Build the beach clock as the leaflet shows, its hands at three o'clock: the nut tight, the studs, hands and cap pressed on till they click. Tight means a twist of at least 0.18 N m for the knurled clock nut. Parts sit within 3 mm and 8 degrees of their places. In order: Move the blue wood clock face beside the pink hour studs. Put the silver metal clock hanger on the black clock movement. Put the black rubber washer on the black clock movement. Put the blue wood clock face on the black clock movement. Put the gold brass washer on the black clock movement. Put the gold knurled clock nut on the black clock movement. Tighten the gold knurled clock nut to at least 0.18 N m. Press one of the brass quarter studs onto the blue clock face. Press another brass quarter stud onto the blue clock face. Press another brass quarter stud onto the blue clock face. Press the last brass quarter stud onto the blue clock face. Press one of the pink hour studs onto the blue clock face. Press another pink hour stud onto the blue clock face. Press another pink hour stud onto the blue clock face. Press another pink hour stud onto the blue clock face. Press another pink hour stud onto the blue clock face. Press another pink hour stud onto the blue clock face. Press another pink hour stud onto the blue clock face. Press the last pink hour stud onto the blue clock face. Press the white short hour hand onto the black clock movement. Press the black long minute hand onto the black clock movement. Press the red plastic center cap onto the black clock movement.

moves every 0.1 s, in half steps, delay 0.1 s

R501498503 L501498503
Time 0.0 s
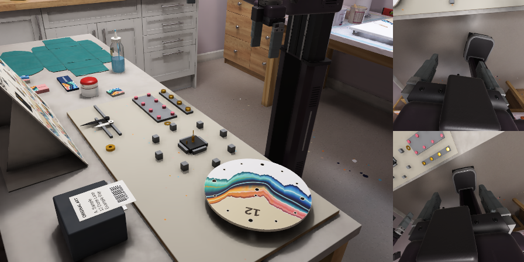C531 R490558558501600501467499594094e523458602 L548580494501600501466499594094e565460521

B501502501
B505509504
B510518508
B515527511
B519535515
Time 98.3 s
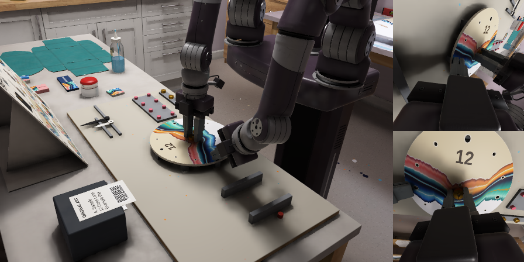C531 R498631456500600500436500577025e514514489 L513629434461570559461429559002e552523417

R499498502498608499500
R499500502498602499500
R499500502498584499500 L501496503
R501498503498562499500 L501488503
R501498503500540500500 L501488503
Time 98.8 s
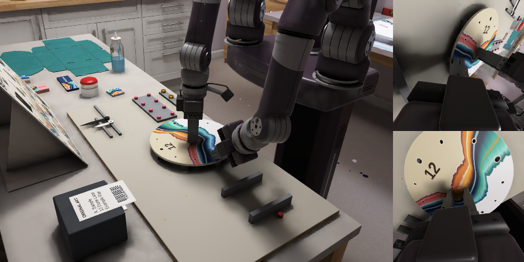C531 R498631456500600500515500599025e514514489 L512629434461571559461429559003e552522418

R501498503500524500500
R501498503500520500500
R501498503500518500500
R501498503498516499500
R501498503498516499500
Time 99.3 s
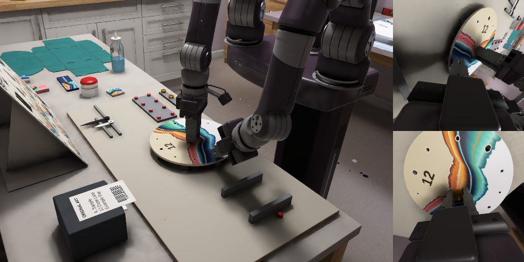C531 R498631456500600500534500594024e514514489 L513628434461571559461429559003e552522418

R501498503500510500500
hold
hold
R501498503500524500500
R501498503500546500500
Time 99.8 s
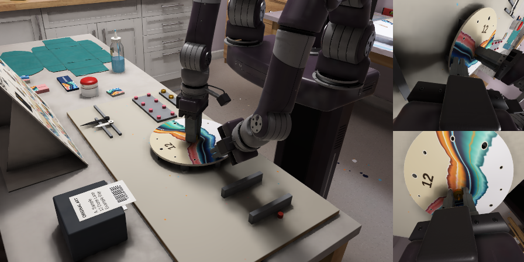C531 R498631456500600500545500589024e514514489 L513628434461571559461429559003e552522418

R501500503498552499500
R501500503498552499500
R501500503500532500500
R501500503500512500500
hold
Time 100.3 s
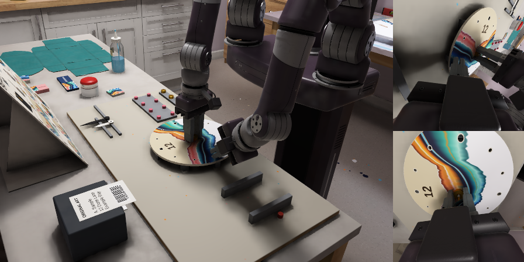C531 R498631456500600500572500569023e514514489 L513628434461571559461429559003e552522418

hold
R501498503 L504488502
R501498503500502500515 L506480500499500497500
L514480493490502487500
R501496503 L526486485479504472500
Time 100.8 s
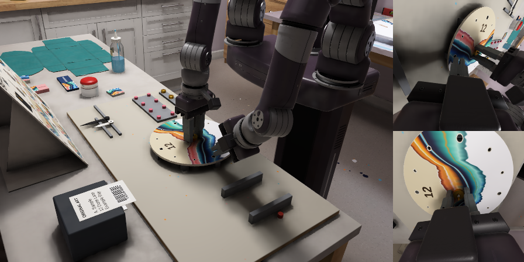C531 R498631456500600500573500569038e514514489 L514625433464574557458433561003e553518420

R499484502 L546488473467508454500
R499470502 L561486463458510439500
R501462507 L561482456454510438500
R500462511500496500494 L553484457458510446500
R499472523500484500500 L539488464467508460500
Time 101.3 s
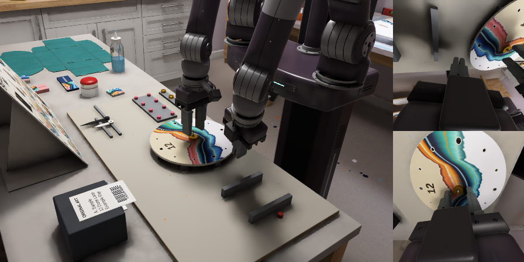C531 R498623457500600500572500570032e516508493 L529621423511596527443483581003e551506430

R498484536500470500500 L528492470477506473500
R496492561500450500500 L529494467484502491500
R495500585502434501500 L535494452486500507500
R496506598502426501500 L545496434484500517500
R495512602502422501500 L550500421483502521500
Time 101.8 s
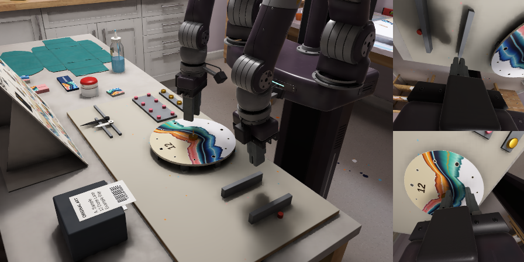C531 R496622475501600499529501596032e514503503 L538620410514598511444499583003e556503428

R495516602501420503500 L545500423483500519500
R493518601501422503500 L538498436484500517500
R493516595504428502500 L527498455488500512500
R495514585504436502500 L517498475493500506500
R497512564502450501500 L507498488
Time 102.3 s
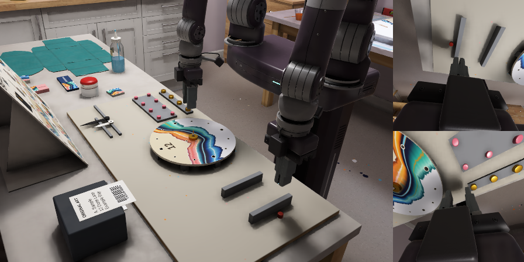C531 R495626501500600499459501591032e509502514 L547620395500600501444499583003e566502423

R498510542502466501500 L503498497497500501500
R498512525502482501500
R499516513
R500514504
R501510503
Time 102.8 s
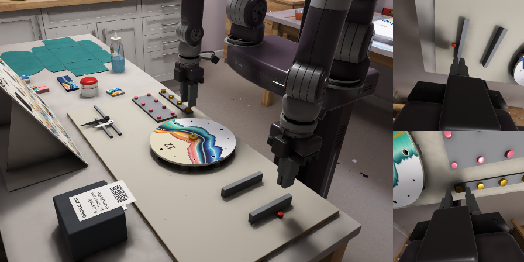C531 R494630507501600500445501583032e506504516 L547620394500600500444500583003e566502423

hold
R501502503
hold
hold
hold
R501512503
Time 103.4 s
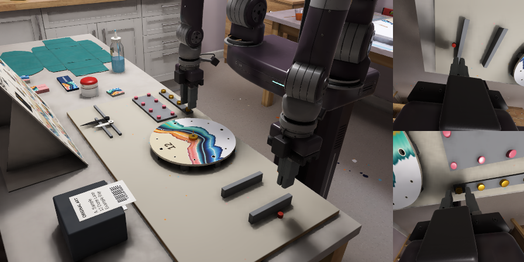C531 R494631507501600500445500584032e505505515 L547620394500600500444500583003e566502423

R500524504
R500518504
hold
hold
hold
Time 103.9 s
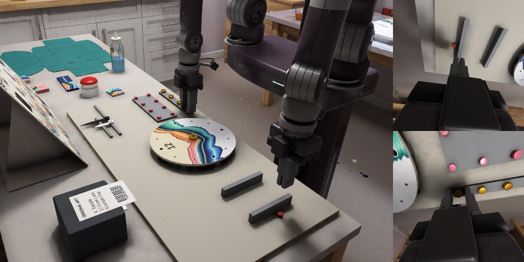C531 R494635507501600500445500583032e503508514 L547620394500600500444500583003e566502423

R502500501499502502477
hold
R499498502500500500500
R499498502
R502496501
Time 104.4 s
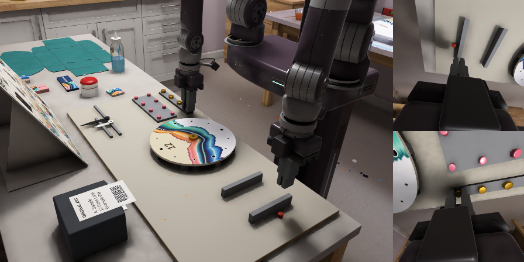C531 R494635507500600500446500584016e503508514 L547620394500600500444500583003e566502423

R502486501
R499474497
R497472481
R489472459
R482476434
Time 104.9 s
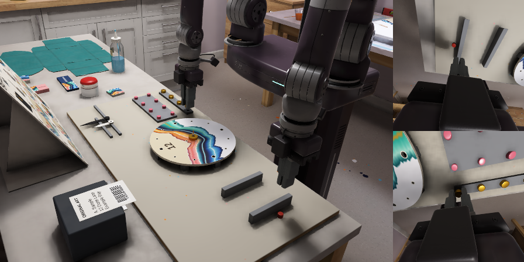C531 R493630504500600500446500584016e506504514 L547620394500600500444500583003e566502423

R477480415
R476486406
R475490403
R475494403
R475494403
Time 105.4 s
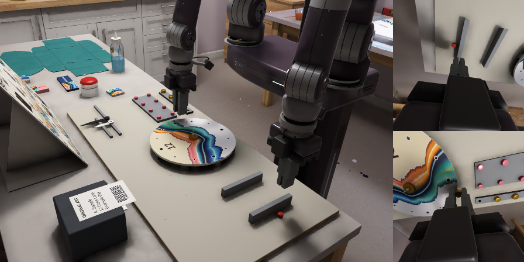C531 R487625480500600501446499584016e507507502 L547620394500600500444500583003e566502423

R475494403
R475494403
R476496408
R475496414
R480496429
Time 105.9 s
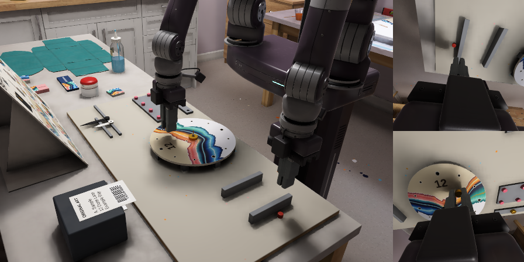C531 R479624451500600501446499584016e505516490 L547620394500600500444500583003e566502423

R487498447
R493504471
R496512490
R498512499498500499500
R499508502
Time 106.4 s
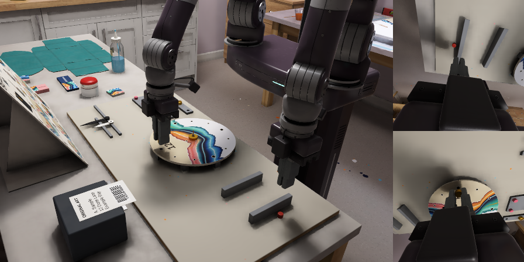C531 R477626443500600500445500584016e504521486 L547620394500600500444500583003e566502423

hold
R501500503
hold
hold
R499504502
R500510500
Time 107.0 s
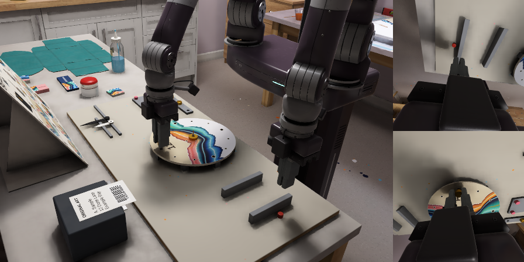C531 R477627443500600500446500584016e504522485 L547620394500600500444500583003e566502423

R502514501
R501512503
R501510503
R499508502
hold
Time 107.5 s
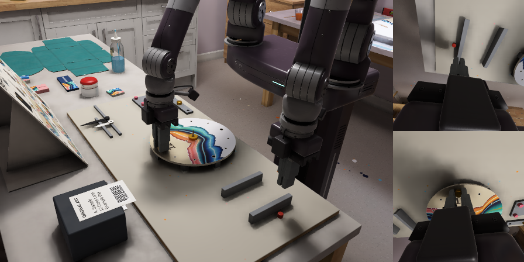C531 R477631443500600500445500584016e503524484 L547620394500600500444500583003e566502423

R499504502
hold
hold
R501502503
R501500503500500500516
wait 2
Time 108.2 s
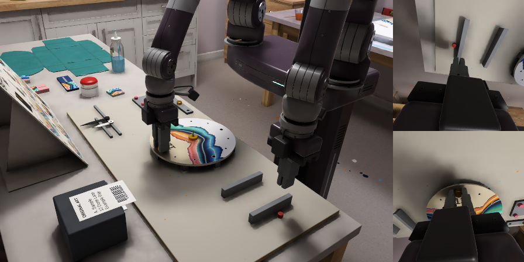C531 R477631443500600500445500584032e503524484 L547620394500600500444500583003e566502423

R501496503 L501498503
R501494503
R501484503
R502474505
R502476520
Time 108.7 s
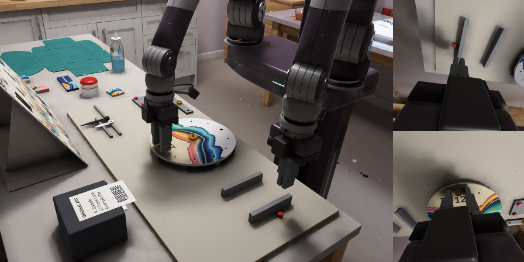C531 R477628443500600500445500584032e504522485 L547620394500600500444500583003e566502423

R505484541
R508492568
R513498590
R514500601
R513500605
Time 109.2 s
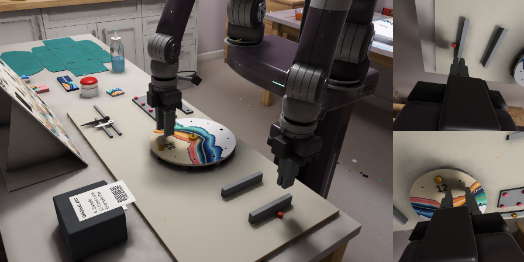C531 R479626462500600499445501584032e505512495 L547620394500600500444500583003e566502423

R513502605
R515502606
R515502606
R514502608
R514502608502500501500
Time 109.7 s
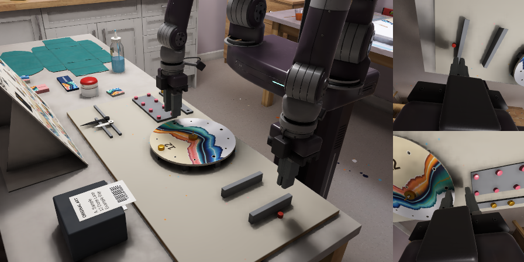C531 R483627491500600499445501584032e504505510 L547620394500600500444500583003e566502423

R513502605
R512502600
R512502592
R511504572
R509510551
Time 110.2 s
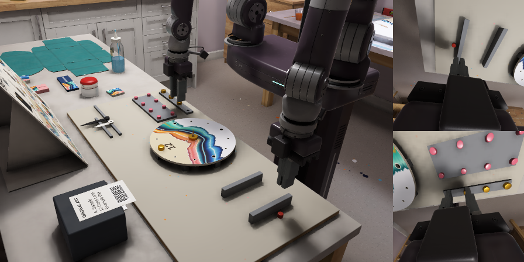C531 R486628515500600499445501584032e502503524 L547620394500600500444500583003e566502423

R504514528
R502518512
R500512504
R499504502
hold
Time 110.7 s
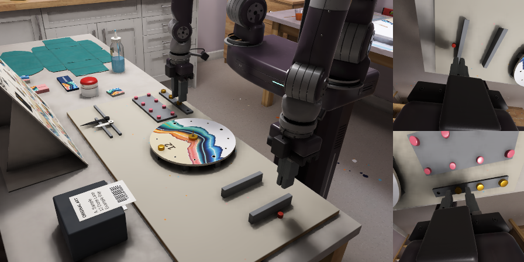C531 R486631519500600500445501584032e500505525 L547620394500600500444500583003e566502423

hold
R502512501
R502524501
R502518501e497518497
R502506501e504506500
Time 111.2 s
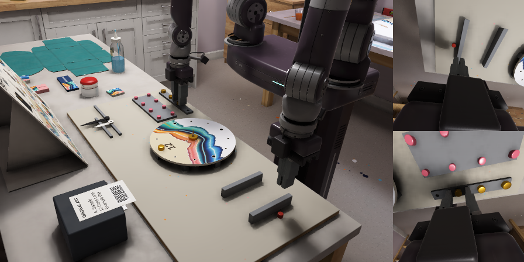C531 R486635518500600500445500584032e498508524 L547620394500600500444500583003e566502424

Re504500502
hold
hold
R499500502500500500477
hold
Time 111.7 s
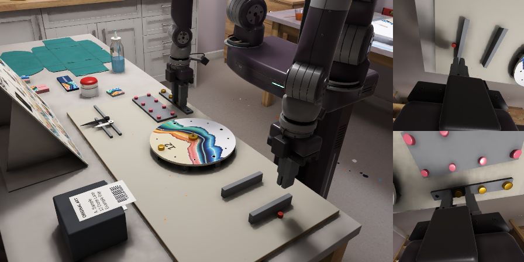C531 R487635519500600500445500584018e498509524 L547620394500600500444500583003e566502424

R502498501
hold
R502496501
R502486501
R502476496
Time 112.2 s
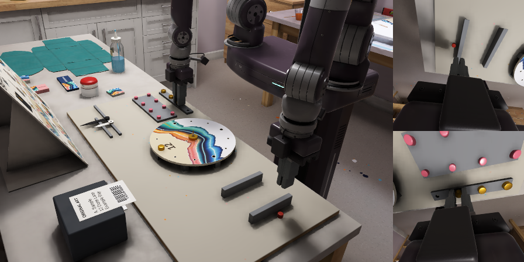C531 R487633518500600500445500584017e499507524 L547620394500600500444500583003e566502424

R502474479
R500476459
R498478432
R496482410
R498486400
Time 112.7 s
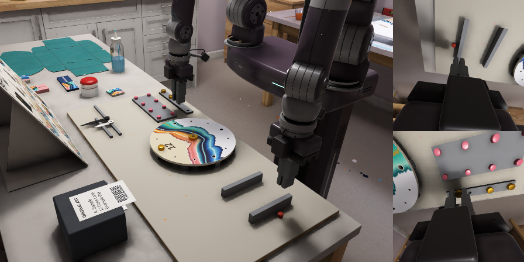C531 R486627504500600501446499584016e504504516 L547620394500600500444500583003e566502424

R498486400
R498486406
R498488417
R499494435
R499498454
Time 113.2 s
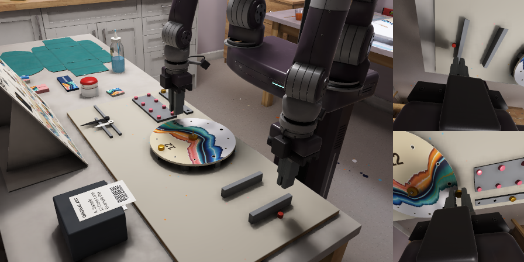C531 R485625480500600501445499584016e507506505 L547620394500600500444500583003e566502424

R501506477
R500514494
R500510500
hold
R501500503
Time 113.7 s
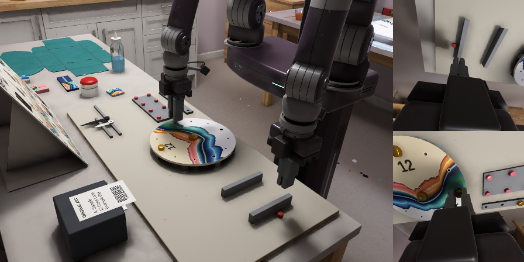C531 R485627477500600500445500584016e507508502 L547620394500600500444500583003e566502424

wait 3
R499504502
R497510501
R497510501
R499510502
R501510503
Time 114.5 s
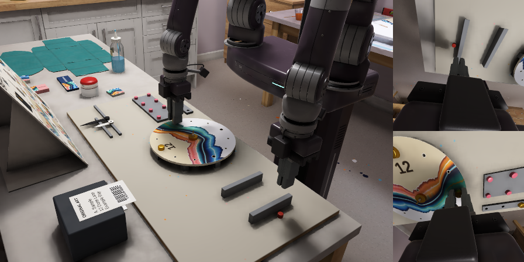C531 R484629477500600500445500584016e505510501 L547620394500600500444500583003e566502424

R501510503
hold
hold
R501500503
R501498503500500500516
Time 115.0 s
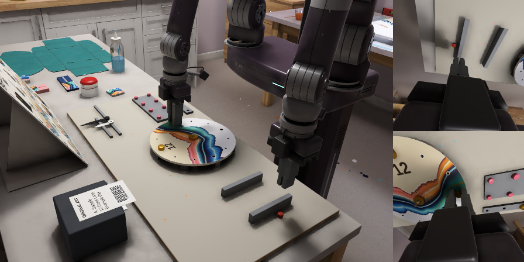C531 R484631477500600500445500584016e505511501 L547620394500600500444500583003e566502424

hold
hold
hold
R502496501
R502484501
R500474504
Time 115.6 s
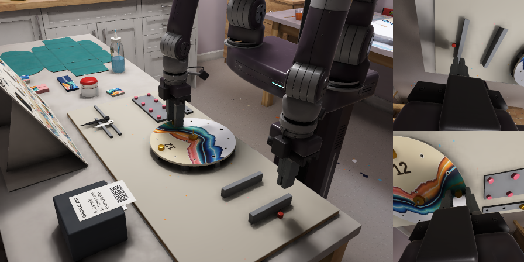C531 R485630477500600500445500584032e506510502 L547620394500600500444500583003e566502424

R499476519
R497482538
R495492565
R491498585
R490500598
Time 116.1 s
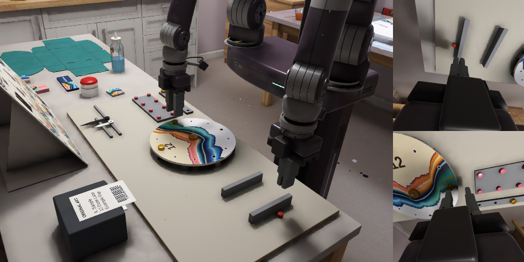C531 R483626487500600500445500584032e505505510 L547620394500600500444500583003e566502424

R490502602
R489504604
R491504605
R491504600
R491504594
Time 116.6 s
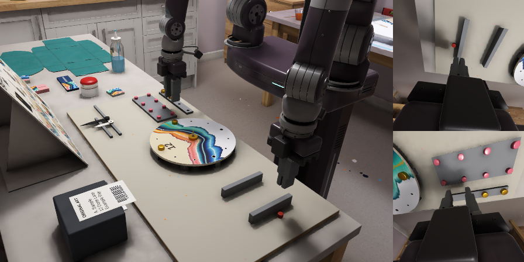C531 R480626517500600499445501584032e501503526 L547620394500600500444500583003e566502424

R494504578
R496506557
R497510533
R500514515
R502514505
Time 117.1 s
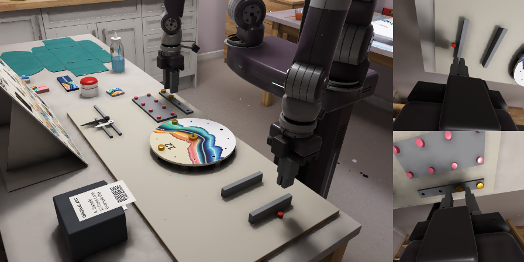C531 R479629530500600499445501584032e498504534 L547620394500600500444500583003e566502424

R501510503
R499504502
hold
hold
hold
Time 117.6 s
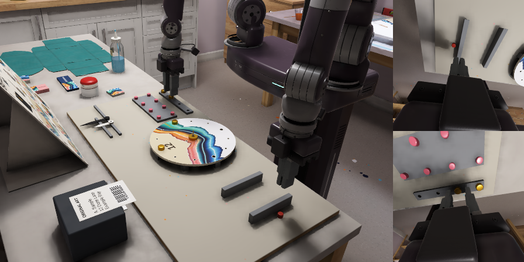C531 R479631530500600500445500584032e496506534 L547620394500600500444500583003e566502424

hold
hold
R503500499
hold
R502498501
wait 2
R502512501
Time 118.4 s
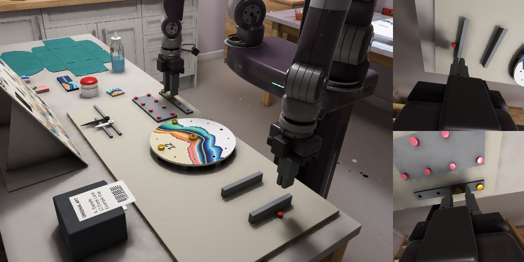C531 R479631530500600500445500584032e496506533 L547620394500600500444500583003e566502424

R504524502
R504518502
R502506501
hold
hold
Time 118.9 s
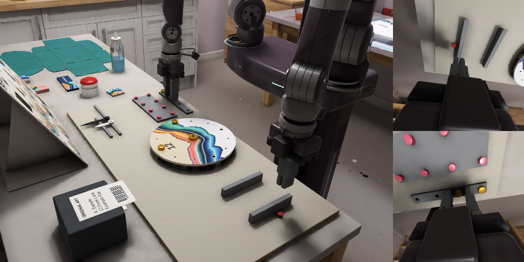C531 R479635530500600500445500584032e494509533 L547620394500600500444500583003e566502424

R500500500500498500477
R500500500
hold
hold
R502496501
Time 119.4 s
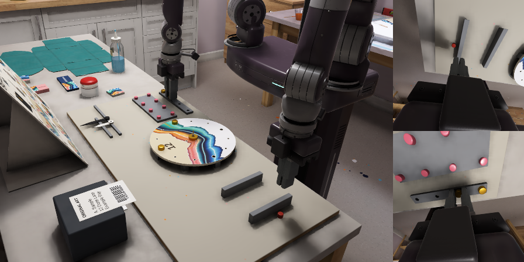C531 R479635530500600500445500583016e494509533 L547620394500600500444500583003e566502424

R502484501
R506474496
R518478477e528480486
R531484457e532488470 Le497498497
R545486434
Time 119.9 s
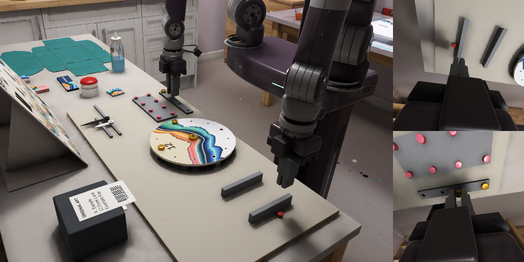C531 R483630525500600500445500583016e500505529 L547620394500600500444500583003e566502424

R557488415
R564488408
R564486408
R564488408
R564488408
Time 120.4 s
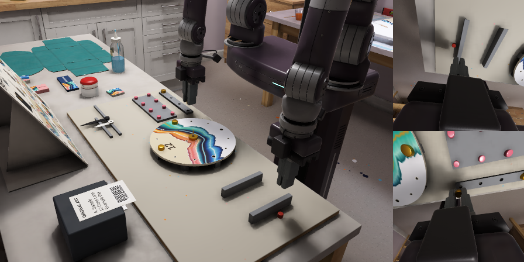C531 R500626498499600501445498583016e512502514 L547620394500600500444500583003e566502424

R564490408
R564492408
R563492411
R560492419497500497500
R547494435
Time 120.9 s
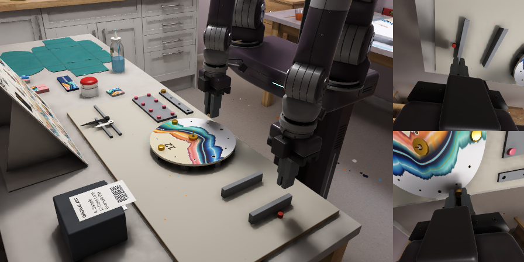C531 R515625476499600501445498583016e525503502 L547620394500600500444500583003e566502423

R534500456
R519508475
R508514492
R502512501
R500504500498500499500
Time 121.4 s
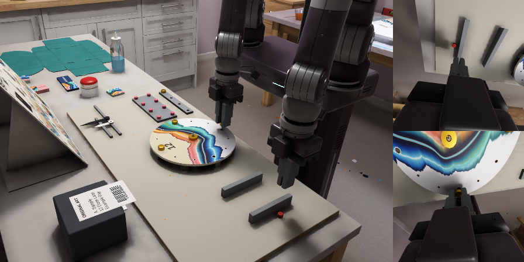C531 R519627470500600501445499583016e527506497 L547620394500600500444500583003e566502423

hold
R501498503
hold
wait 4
R500498504
hold
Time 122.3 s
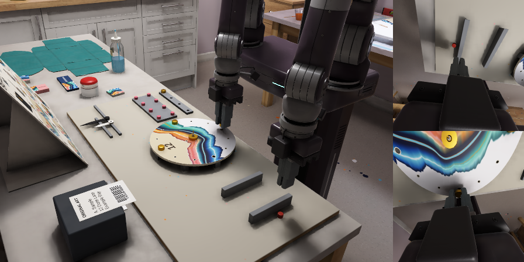C531 R519627469500600500445500583016e527506497 L547620394500600500444500583003e566502423

hold
hold
R499504502
R497510503
R497512503
R500512504
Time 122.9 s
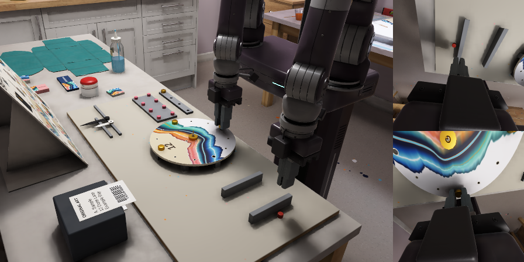C531 R519629470500600500445500583016e526507496 L547620394500600500444500583003e566502423

R501510503
R501508503
hold
hold
R501500503
R501498503500502500516
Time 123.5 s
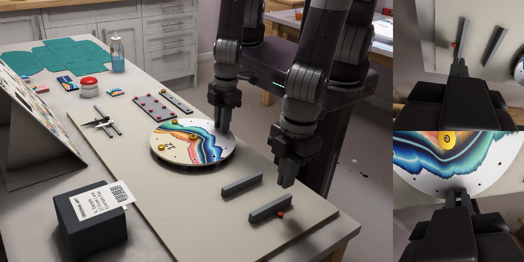C531 R519630470500600500445500583016e526508495 L547620394500600500444500583003e566502423

hold
hold
hold
R499496502
R499486502
